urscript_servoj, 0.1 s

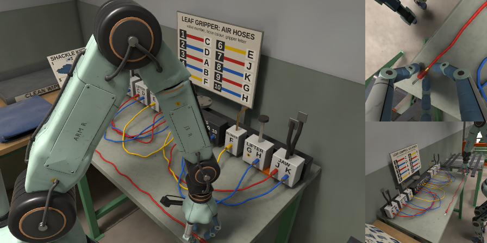R joints 25 21 136 8 18 -42, 287 -144 35, -1 0 -100, 99 16 -1, 30, tips 0 -23 146, 20 11 147, -20 12 147. Torso joints 290. Base. Camera -113 -495 752, 58 60 -54, 72 -70 0
servoj([0.4369, 0.3587, 2.3688, 0.1478, 0.3178, -0.7337])
rq_move(202)
set_thumb([0.000, -0.023, 0.146])
set_index([0.020, 0.011, 0.147])
set_middle([-0.020, 0.012, 0.147])
set_torso([0.290])
set_base([0.000, 0.000, 0.0000])

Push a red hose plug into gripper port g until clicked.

servoj([0.4558, 0.3896, 2.3323, 0.1496, 0.3229, -0.7384])
set_index([0.019, 0.011, 0.147])
set_middle([-0.020, 0.011, 0.147])
